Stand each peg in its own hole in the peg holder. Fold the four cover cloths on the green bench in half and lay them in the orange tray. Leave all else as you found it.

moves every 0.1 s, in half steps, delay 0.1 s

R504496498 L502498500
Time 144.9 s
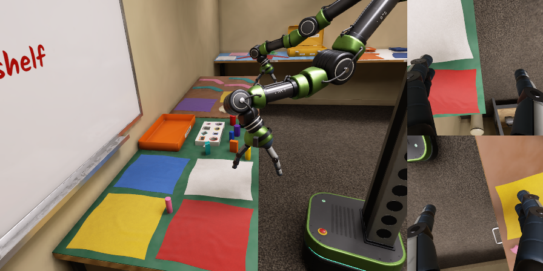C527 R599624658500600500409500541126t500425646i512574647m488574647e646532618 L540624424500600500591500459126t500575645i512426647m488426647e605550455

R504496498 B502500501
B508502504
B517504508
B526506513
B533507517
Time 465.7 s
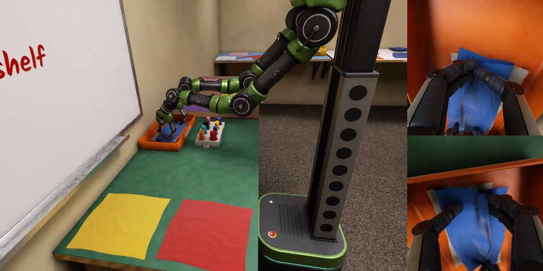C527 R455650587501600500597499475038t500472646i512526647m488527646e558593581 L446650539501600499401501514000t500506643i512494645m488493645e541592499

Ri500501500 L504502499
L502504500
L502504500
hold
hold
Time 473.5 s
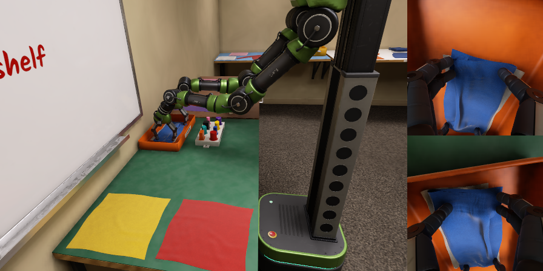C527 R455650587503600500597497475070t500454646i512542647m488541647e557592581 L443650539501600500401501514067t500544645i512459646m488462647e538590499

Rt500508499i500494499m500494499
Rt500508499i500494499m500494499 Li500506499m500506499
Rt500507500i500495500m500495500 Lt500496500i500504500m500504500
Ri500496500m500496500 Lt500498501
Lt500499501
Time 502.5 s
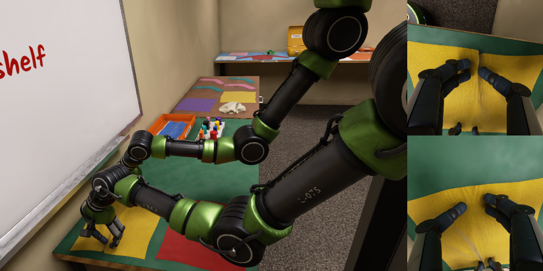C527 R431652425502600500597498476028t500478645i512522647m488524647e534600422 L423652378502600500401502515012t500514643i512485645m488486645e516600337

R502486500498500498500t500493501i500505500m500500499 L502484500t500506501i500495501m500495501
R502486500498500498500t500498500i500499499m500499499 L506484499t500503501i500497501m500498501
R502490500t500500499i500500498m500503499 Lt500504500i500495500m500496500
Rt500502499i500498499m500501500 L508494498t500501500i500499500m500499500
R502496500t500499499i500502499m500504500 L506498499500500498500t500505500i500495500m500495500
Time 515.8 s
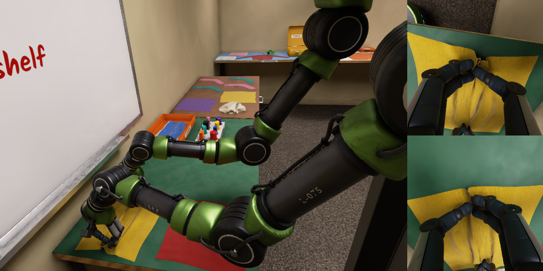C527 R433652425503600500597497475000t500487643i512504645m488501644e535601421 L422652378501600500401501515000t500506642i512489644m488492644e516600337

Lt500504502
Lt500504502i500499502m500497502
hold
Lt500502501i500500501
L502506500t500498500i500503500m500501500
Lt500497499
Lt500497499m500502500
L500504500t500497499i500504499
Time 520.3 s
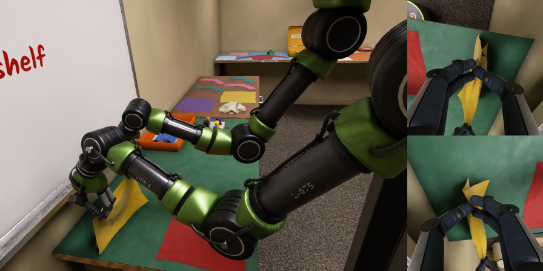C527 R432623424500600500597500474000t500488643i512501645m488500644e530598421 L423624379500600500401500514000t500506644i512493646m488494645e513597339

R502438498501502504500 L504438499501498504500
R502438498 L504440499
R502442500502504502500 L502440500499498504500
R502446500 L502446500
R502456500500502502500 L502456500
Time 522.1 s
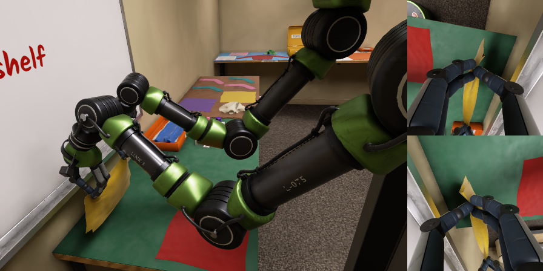C527 R432605424497600501596503471000t500488643i512501645m488500644e525594421 L423605379496600500401496512000t500506644i512493646m488494645e509593342

B500475500
B500468500
B500462500
B500456499
B499450499
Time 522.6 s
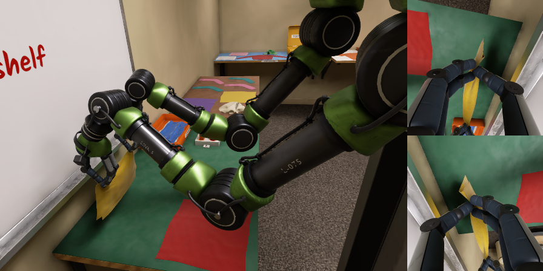C527 R435605440497600501596503471000t500488643i512501645m488500644e529594438 L426605395496600500401496512000t500506644i512493646m488494645e513593360

B499444499
B500439500
B500435500
B500432500
B499429499
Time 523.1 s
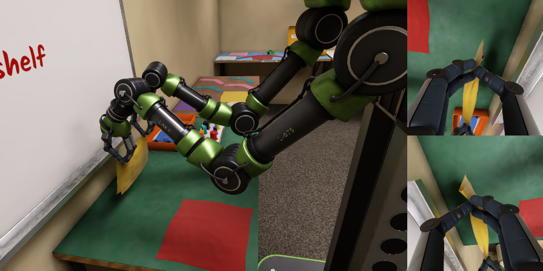C527 R441605466497600501596503471000t500488643i512501645m488500644e534594462 L432605421496600500401496513000t500506644i512493646m488494645e518593384

B500427499
B499425499
B500424500
B499423500
B500424499
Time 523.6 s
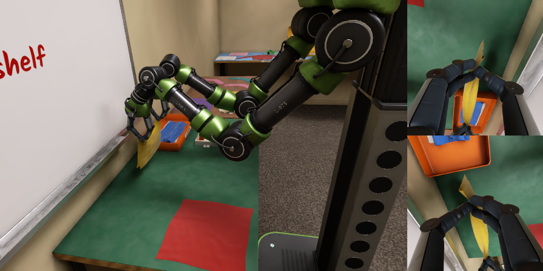C527 R449605503497600501595503470000t500488643i512501645m488500644e542594499 L439605458496600500401496513000t500506644i512493646m488494645e525593421

B499425499
B500427499
B500429500
B500432499
B499436500
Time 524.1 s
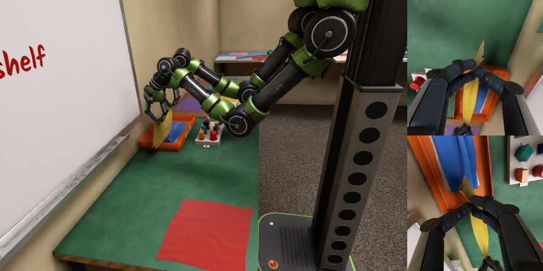C527 R457605541497600501595503470000t500488643i512501645m488500644e550594536 L448605496496600500401496513000t500506644i512493646m488494645e533593458

B499440499
B500445500
B500451499
B500457500
B500463500
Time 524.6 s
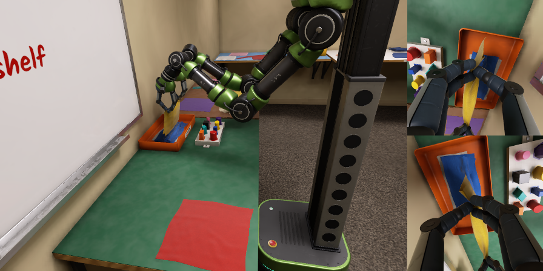C527 R464605571497600501595503470000t500488643i512501645m488500644e556594566 L454605526496600500401496513000t500506644i512493646m488494645e540593487

B500469500
B500476499
B500483500
B500491500
hold
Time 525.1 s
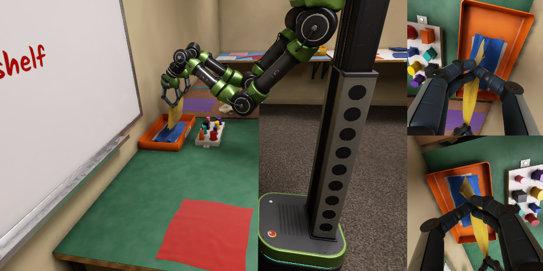C527 R467605585497600501595503470000t500488643i512501645m488500644e559594580 L457605540496600500401496513000t500506644i512493646m488494645e543593502

hold
hold
hold
hold
R497500503500500502500 L496500501500500502500
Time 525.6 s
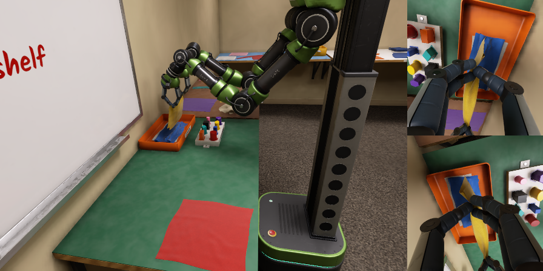C527 R467605585497600501595503470000t500488643i512501645m488500644e560594581 L457605540496600500401496513000t500506644i512493646m488494645e543593503

R488500501501500506500 L488500501501500506500
R471502498503500512500 L471502498503500512500
R458504497506500517500 L459504499502500518500
R449506499507500521500 L449506499503500522500
R443508500507500523500 L445506500503500522500
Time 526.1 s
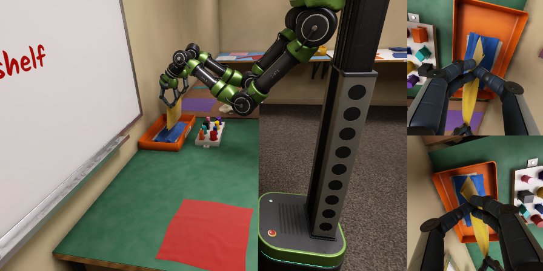C527 R463605586492600503595508470000t500488643i512501645m488500644e559593580 L453606541491600501401491513000t500506644i512493646m488494645e543593502

R441506500507500523500 L442508498503500524500
R441508500507500523500 L443506500503500524500
R447510501507500521500 L447510499503500524500
R451514500507500521500 L453514500502500520500
R460518502506500517500 L462520502504500518500
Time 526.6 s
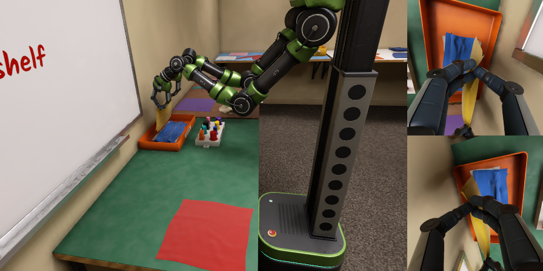C527 R450607586477597507593524471000t500488643i512501645m488500644e558592580 L441608541476597503404476513000t500506644i512493646m488494645e542593501

R468524503503500516500 L468524505503500516500
R475526505503500514500 L473526506503500514500
R479528507503500512500 L477528505501500512500
R483530506502500510500 L482528504
R488532503 L488532503501500506500
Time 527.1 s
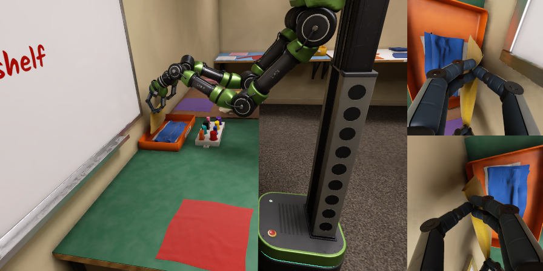C527 R442612587467594510589535472000t500488643i512501645m488500644e559593579 L433613542466594505407465512000t500506644i512493646m488494645e542593501

R494534501 L494532501501500504500
R500532500500500502500 L500534500
R504532499 L504532499
R508532498500500500500 L510532498500500498500
R512530497499500496500 L514530497499500496500
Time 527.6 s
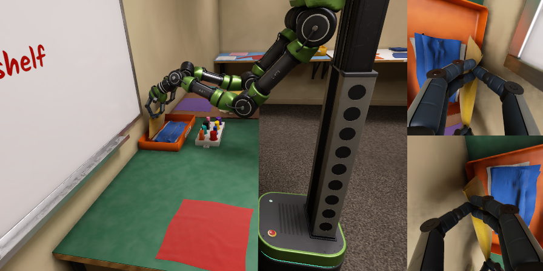C527 R440619587465593511589537472000t500488643i512501645m488500644e560594579 L431620542463593505408463512000t500506644i512493646m488494645e544595500

R518530496498500492500 L518530496499500494500
R522530495498500490500 L522530495500500492500
R523530495498500490500 L523530495500500490500
R527528494496500489500 L527528494499500486500
R529526494495500487500 L529528492497500486500
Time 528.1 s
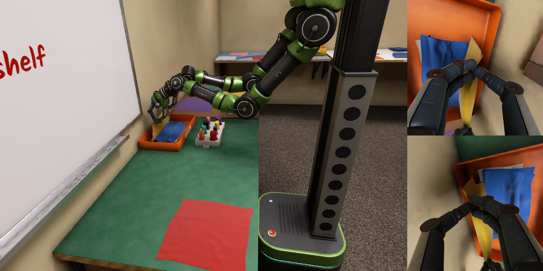C527 R443626586469595510590533472000t500488643i512501645m488500644e562595579 L434626541467594504406467512000t500506644i512493646m488494645e545596499

R532526495495500487500 L531528493497500486500
R532528495497500486500 L531528493497500486500
R532528495495500487500 L531526493499500484500
R533528493495500485500 L531526493499500484500
R533526493495500485500 L531526491499500484500
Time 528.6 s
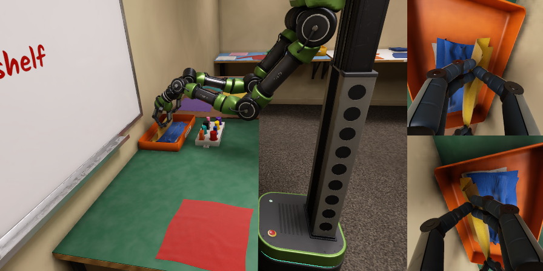C527 R449632585478597507593523471000t500488643i512501645m488500644e564597580 L440632540477597503404477513000t500506644i512493646m488494645e547597498

R531526493497498484500 L531526493499500486500
R529524494497498486500 L531524491497502486500
R528522496495496487500 L529522492497502486500
R528520496495496487500 L527522492497502486500
R528520496495496487500 L527522492499502486500
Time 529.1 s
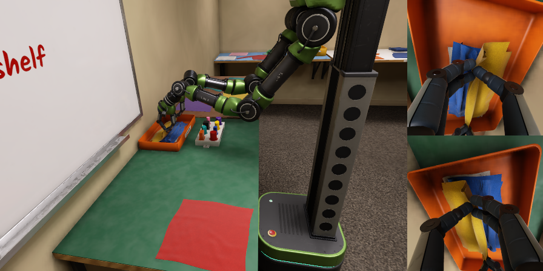C527 R456638584488599504595513471000t500488643i512501645m488500644e565598580 L446638538487599502402487514000t500506644i512493646m488494645e548598498

R528520496497496486500 L527520492499502486500
R526520497497496488500 L525518493499502488500
R522516497498496490500 L519514494498502490500
R516510499 L514510497
Rt500501500 L510504498499500496500
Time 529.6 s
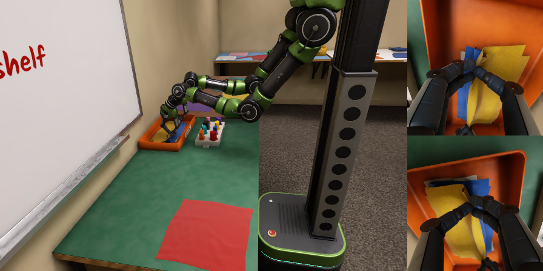C527 R461642583497600501596503474000t500488643i512501645m488500644e566598580 L452643537497600501401496515000t500506644i512493646m488494645e549599497

R506502499500500498500
R502500500i500499500
Rm500499500
hold
Ri500498499
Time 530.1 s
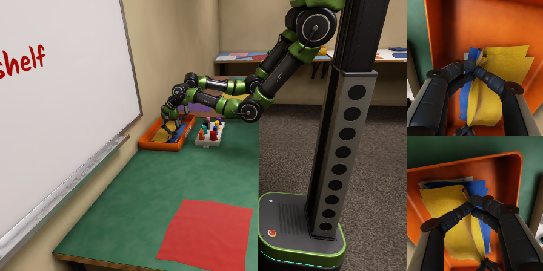C527 R462643583499600501597501474000t500488643i512501645m488500644e566598580 L453643537498600500401498515000t500506644i512493646m488494645e549599497

Rt500502500
hold
Rm500499500
L502496500
Rm500498500
Ri500497499
Rt500502499
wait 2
R504500499500500498500 L503500497499500496500
R506502499499500494500 L503504497499500494500
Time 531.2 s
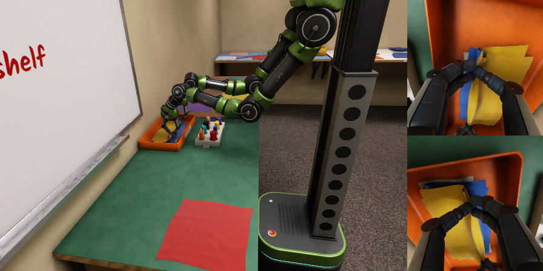C527 R462643583499600501597501474000t500488643i512501645m488499645e566598580 L453643537498600500401498515000t500506644i512493646m488494645e549599497

R508504500496500489500 L505506497497500488500
R510506500495500485500 L509510496497500484500
R512508499494500483500 L511510496496500480500
R512508497494500481500 L511510496498500480500
R512508499496500482500 L509508496499500484500
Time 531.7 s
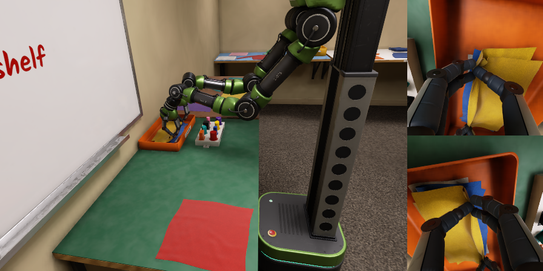C527 R464645583508600498596492474000t500488643i512501645m488499645e563596581 L454645536508600498402508515000t500506644i512493646m488494645e546597498

R508504500497500486500 L507506496499500488500
L505502497498500492500
R504500499
R504498499
hold
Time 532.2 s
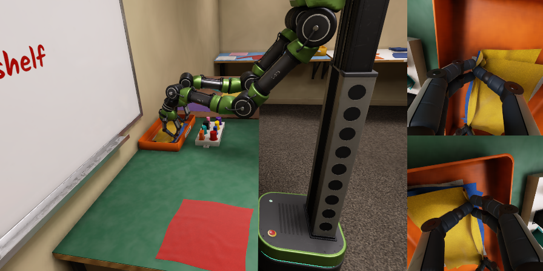C527 R465646583515599496595484475000t500488643i512501645m488499645e560594581 L455646536516599497402516515000t500506644i512493646m488494645e543594499

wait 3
Rt500502500i500499500m500501500 Lt500498499i500502499m500501500
Rt500498501i500507501m500508501 Lt500505501i500497500m500496501
Rt500494502i500515502m500517502 Lt500512501i500490500m500490501
Rt500492501i500517501m500518501 Lt500513502i500488501m500488501
Rt500494501m500513501 Lt500510501i500491501
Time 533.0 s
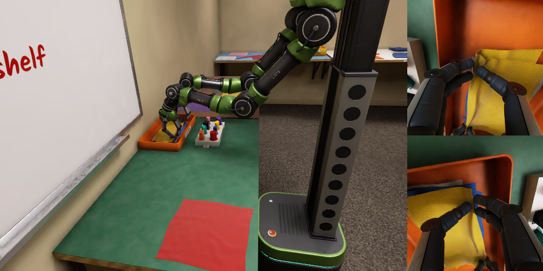C527 R465646583515599496595484475008t500485645i512509646m488509646e560594581 L455646536516599497402516515008t500513645i512488646m488488646e543594499

hold
hold
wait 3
R500494500 L502494500500500502500
R500488500500500502500 L500486500
R500478500501500504500 L500478502501500504500
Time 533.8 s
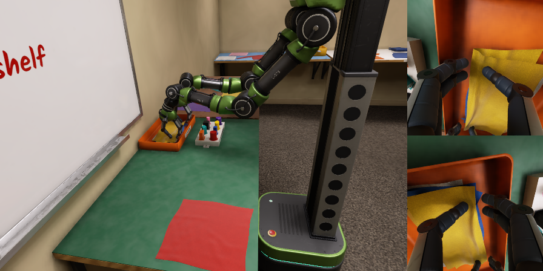C527 R465645583515599496595484475021t500480645i512519647m488519647e560594581 L455646536515599497402516515022t500520645i512481647m488481647e543594499

R500470500501500506500 L500470502501500506500
R500466500502500508500 L500464502502500508500
R500466502502500508500t500498500i500501500m500502500 L502462500502500508500t500501500i500498500m500499500
R506462501502500510500 L504458499502500510500
R510458500502502510500t500498500i500503500m500502500 L510456498503498512500t500502500i500498500m500498500
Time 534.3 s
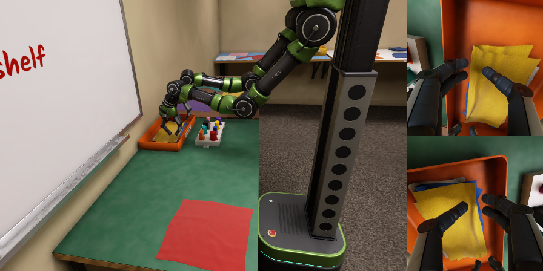C527 R464640583511599497596489474022t500480645i512519647m488519647e561595581 L455640536511599498402512515023t500520645i512481647m488481647e544595498

R516454497503502512500i500502500 L516454497503498514500m500498500
R518452496505502513500t500498500i500502500m500502500 L518454496501498514500t500502500i500498500m500498500
R518460496504502511500 L518460496501498512500
R514468497504502509500t500499500 L514468497500498510500m500499500
R508482498 L510480498
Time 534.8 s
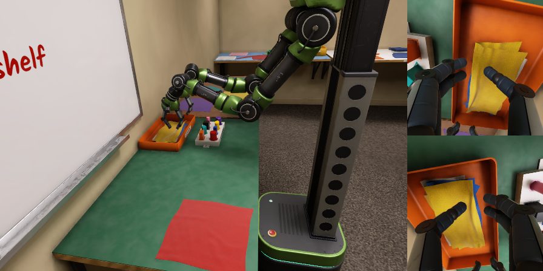C527 R467631583502600499596497473028t500477645i512521647m488522647e566598581 L457632536502600500401502514028t500523646i512478647m488479647e548599497

R504490499
hold
hold
R500498500t500499500i500502500m500501500 L500500500
R498498498t500496500i500504500m500504500 L497500503
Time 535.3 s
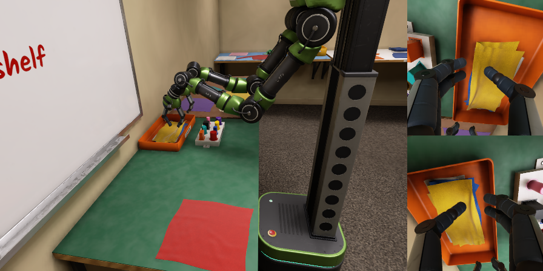C527 R467629583500600500596499473028t500477645i512522647m488522647e567599580 L458629535500600500401500514028t500523646i512478647m488478647e550600497

R492500500i500504500 L493502504500502500500
R490502500t500497500i500504500 L491504504
R488502503500500498500t500496500i500504500m500504500 L491506504
R488502503t500496500i500504500m500504500 L491506504502502500500
R488502503500498498500t500495500i500505500m500505500 L489506504
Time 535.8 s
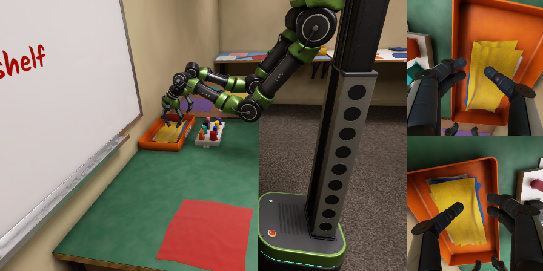C527 R465630583501600500596499473039t500472646i512527647m488527647e565598580 L456630536500600500401500514028t500523646i512478647m488478647e548599497

R488502503 L489506504500502500500
R488502503t500495500i500505500m500505500 L489506504500502500500
R488502503500500498500 L491506504
R486502501t500495500i500505500m500505500 L491506504500502500500
R486500501 L489504504
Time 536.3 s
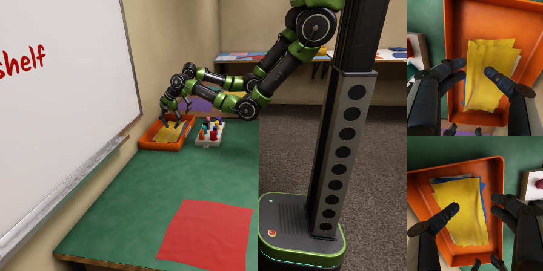C527 R462631583502600500596498473051t500465646i512533647m488533647e563596581 L453632537500600500401500516028t500523646i512478647m488478647e547597498

R486500501t500495500i500505500m500505500 L489504504500502500500
R488502503500500498500 L489506504
R488502503t500495500i500506500m500506500 L491506504500502500500
R488502503i500504500m500504500 L491506504500502502500
R488500503498498498500t500495500i500506500m500506500 L489504504500504502500
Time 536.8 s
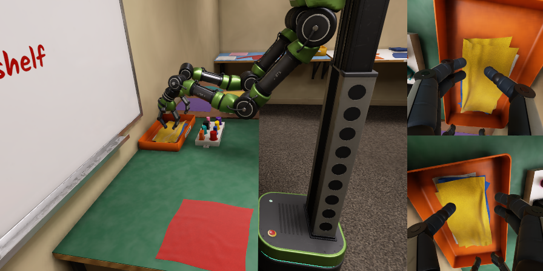C527 R459631584504600499596496473064t500459646i512540647m488540647e559593581 L451634538501600500401501517028t500523646i512478647m488478647e545596499

R488502503i500504500m500504500 L489506504
R488500503t500494500i500505500m500506500 L489506504
R486502501t500496500m500504500 L491506504500502500500
R488500501500500500500t500494500i500506500m500506500 L491506504
R488502501500500498500t500496500 L491506504500502500500
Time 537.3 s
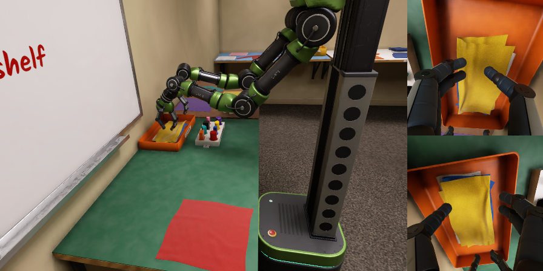C527 R456632584505600498596495474077t500452646i512546647m488547647e556591581 L448635539500600500402500519028t500523646i512478647m488478647e543594499

R488502503t500495500i500506500m500505500 L488506503
R486502503500500498500t500496500m500504500 L489506504500502500500
R488502503t500495500i500505500m500505500 L489506504
R488506501500500498500t500496500i500504500m500505500 L489508504500502500500
R490512500499500496500t500495500i500505500m500505500 L487514507500502500500
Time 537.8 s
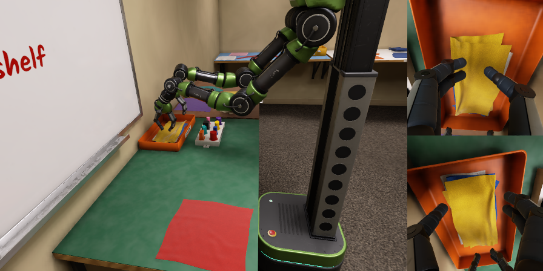C527 R453633585506600498596494474091t500445646i512554647m488554647e553588581 L445637540501600500402501520028t500523646i512478647m488478647e541592500

R492522502499500494500t500495500i500505500m500505500 L483520508
R494530501499500494500t500494500i500505500m500505500 L480526510500502500500
R494534501499500494500i500505500m500505500 L480528510500504498500
R496534501t500497500 L484528510
R498534500499500496500 L489526506
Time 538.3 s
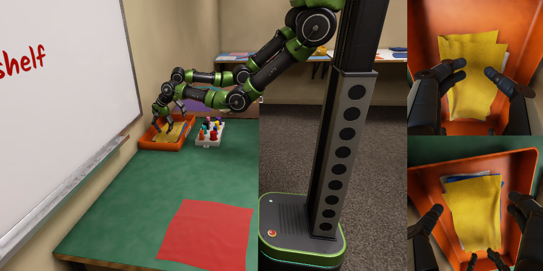C527 R451638585510599497596489474106t500438646i512561647m488561647e550584582 L441642542501600500402502522028t500523646i512478647m488478647e537589502

R502530500 L495524503
R502528500 L498520500
R504522499 L502516500
R502518500 L504512499
hold
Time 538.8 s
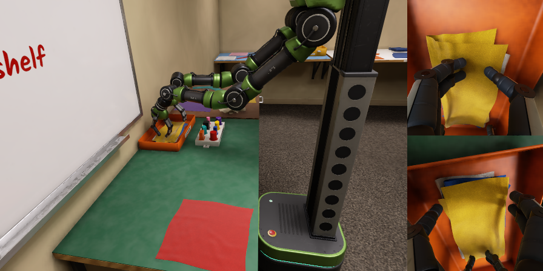C527 R451644585512599497596488474108t500437646i512562647m488562647e548583582 L440647543502600500403502523028t500523646i512478647m488478647e535586503

L502502500
L502500500
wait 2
R504500499
R504502499 L504500499
R506506499500500498500 L504502499
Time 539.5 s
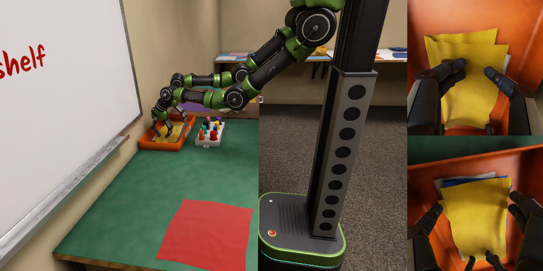C527 R451646585512599497596488474108t500437646i512562647m488562647e548583582 L440647543502600500403502523028t500523646i512478647m488478647e535587503

R506508499 L504504499
R505508497499500496500 L502504500500500502500
L502504500
R503502497
R504500499t500504500i500498500m500498500
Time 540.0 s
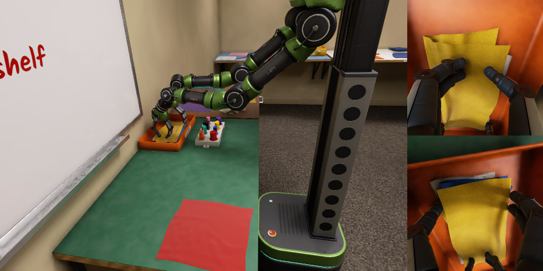C527 R451647585513599497596486474108t500437646i512562647m488562647e548582582 L440649543501600500403501523028t500523646i512478647m488478647e535587502

Rt500507501i500496501m500496501
hold
Ri500497500m500497500
Rt500500499m500499500
Ri500500499m500501499
Rt500498499m500501499
Rt500499500m500500499
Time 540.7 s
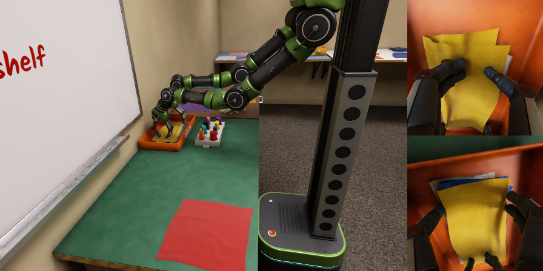C527 R451648585514599497596486474098t500443646i512557647m488558647e548582582 L440649543501600500403501523028t500523646i512478647m488478647e535587502

hold
R502500500i500499500 L502500498
hold
R504502499
L502500500
R504502499
L504500499
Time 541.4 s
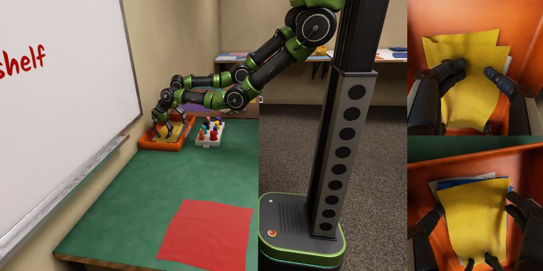C527 R452648585514599497596486474099t500442646i512557647m488558647e548582582 L440649543501600500403501523028t500523646i512478647m488478647e535587502

R504502499 L503500497500498500500
L505500495
R504502499 L505500493500496500500
L507500492500494500500
L507500492
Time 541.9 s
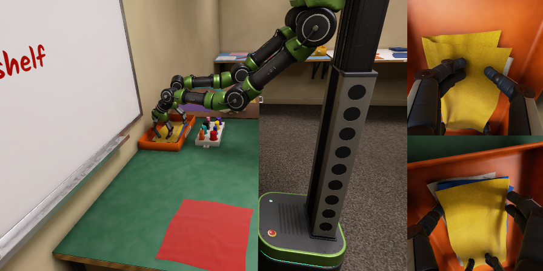C527 R452649584513599497596486474099t500442646i512557647m488558647e548582582 L440649542501600500402501522028t500523646i512478647m488478647e536587502

R502502500 L507500492500494500500
L505500493
L505500493500494500500
L507502492500494500500
R504500499 L507502492500494500500
